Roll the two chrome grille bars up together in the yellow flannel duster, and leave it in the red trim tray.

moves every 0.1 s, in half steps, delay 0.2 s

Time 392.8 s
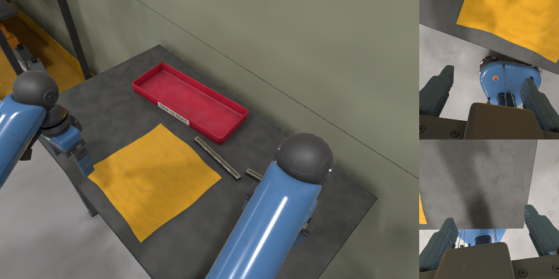C551 R534643310500600500582500443094e493607246 L422658356500600500582500443094e387623287

hold
B501501499
B503503498
R500500500 L500500500 B507506497
B510509495
B513512492
B516515490
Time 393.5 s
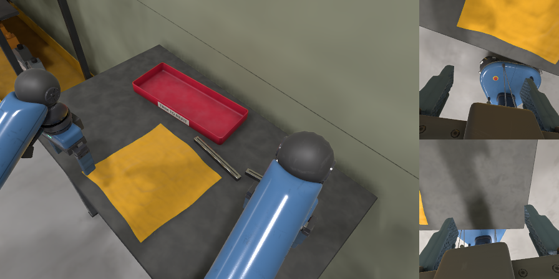C551 R535643312500600500581500442094e493607248 L423658358500600500581500442094e388623291

B519517489
B522519488
B524522487
B527524485
B528525484
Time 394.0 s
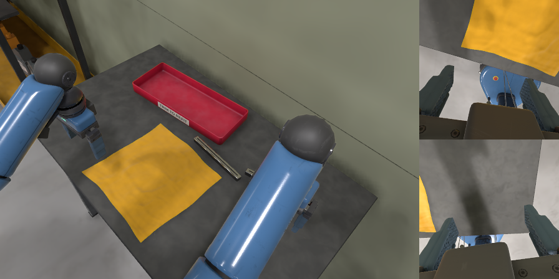C551 R537643320500600500579500439094e493607256 L427658371500600500579500439094e389623302

B530526483
B531528483
B533529482
B534530481
B534530480
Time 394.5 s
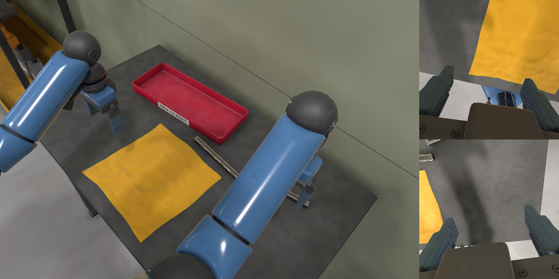C551 R542643333500600500575500434094e494607272 L435658391500600500575500434094e393623325

B534530481
B534530481
B533530481
B532529482
B531528483
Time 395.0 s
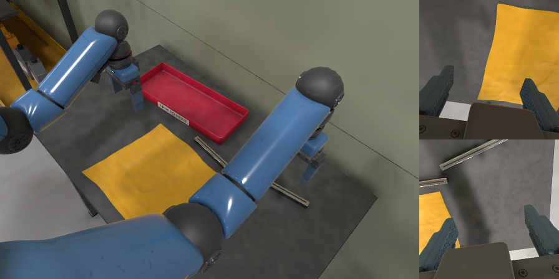C551 R549643350500600500569500428094e496607294 L447658416500600500569500428094e401623355

B530527483
B528525484
B527523485
B524521486
B521519488
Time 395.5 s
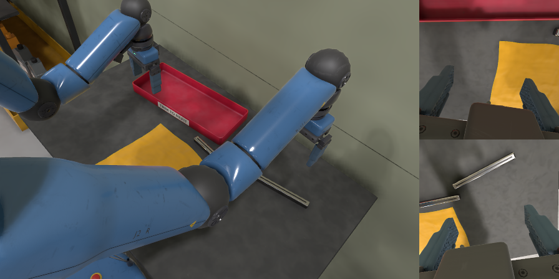C551 R555643361500600500565500424094e498607307 L457658433500600500565500424094e406623373

B518517490
B516515491
B513512492
L499498498 B510509494
B507506496
